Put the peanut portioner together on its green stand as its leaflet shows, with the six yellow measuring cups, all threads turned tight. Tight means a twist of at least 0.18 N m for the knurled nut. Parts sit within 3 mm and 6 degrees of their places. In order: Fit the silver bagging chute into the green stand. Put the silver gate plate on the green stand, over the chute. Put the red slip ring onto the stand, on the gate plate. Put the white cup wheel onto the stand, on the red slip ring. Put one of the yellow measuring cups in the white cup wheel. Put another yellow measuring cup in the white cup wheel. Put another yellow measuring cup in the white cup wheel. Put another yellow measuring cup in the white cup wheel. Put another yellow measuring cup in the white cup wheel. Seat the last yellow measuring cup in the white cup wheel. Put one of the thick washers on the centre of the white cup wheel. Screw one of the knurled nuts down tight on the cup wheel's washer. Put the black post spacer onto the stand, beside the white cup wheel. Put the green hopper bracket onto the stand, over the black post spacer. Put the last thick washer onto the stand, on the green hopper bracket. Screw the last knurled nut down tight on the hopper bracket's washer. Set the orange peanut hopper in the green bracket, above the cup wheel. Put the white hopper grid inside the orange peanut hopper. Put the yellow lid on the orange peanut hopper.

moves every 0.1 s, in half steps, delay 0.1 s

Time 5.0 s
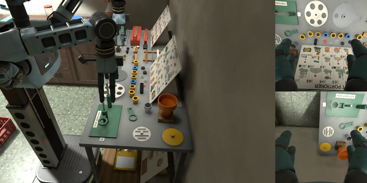C540 R474604379500600500500500600112t519434631i519566631m481566631r481434631e402556352 L476604484500600500500500600112t519566631i519434631m481434631r481566631e421552542

B511476505
B506488503
L495498509
hold
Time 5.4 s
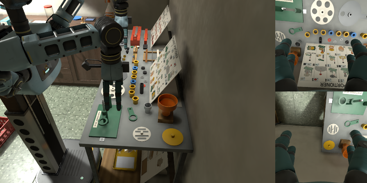C540 R478604372500600500498500600112t519434631i519566631m481566631r481434631e408556342 L478603477500600500498500600112t519566631i519434631m481434631r481566631e423552532

hold
hold
hold
hold
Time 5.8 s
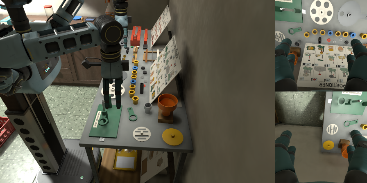C540 R478603373500600500498500600112t519434631i519566631m481566631r481434631e408556342 L478603478500600500498500600112t519566631i519434631m481434631r481566631e424552532

hold
hold
hold
hold
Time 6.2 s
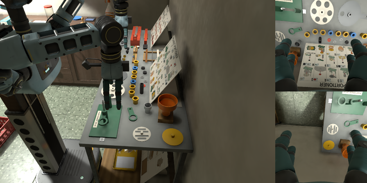C540 R478603373500600500498500600112t519434631i519566631m481566631r481434631e408556342 L478603478500600500498500600112t519566631i519434631m481434631r481566631e424552531

hold
R487508481 L507518485500502497500t500493500i500507500m500507500r500493500
R474518462500502500500 L519538472500504497500t500488500i500512500m500512500r500488500
R457532434500504500500 L532566451500506494500t500488500i500512500m500512500r500488500
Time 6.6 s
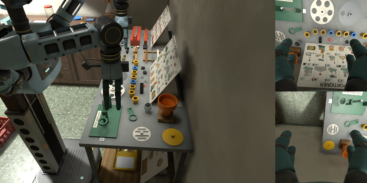C540 R477604371500600500499500600112t519434631i519566631m481566631r481434631e408556341 L479605477500600500499500600108t519562631i519438631m481438631r481562631e424552531

R442542411500506500500 L543586434499510492500t500489500i500511500m500511500r500489500
R434548396500508500500 L551602422501512490500t500489500i500511500m500511500r500489500
R429552389500508500500e426572423 L556610416499512489500t500489500i500511500m500511500r500489500
R429552392500508500500 L559614416499512489500t500489500i500511500m500511500r500489500
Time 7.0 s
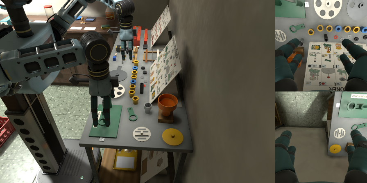C540 R469610358501600500502500600112t519434631i519566631m481566631r481434631e399561332 L486618467503600500504499600079t519547631i519452631m481452631r481548631e431555524

R433552397499508502500 L559614416498512487500t500489500i500511500m500511500r500489500
R443544416 L558614418498512487500t500489500i500511500m500511500r500489500
R456532438 L558614418496512486500t500495500i500511500m500511500r500489500
R472518465499502502500 L558614418496512489500t500495500i500505500m500505500r500495500
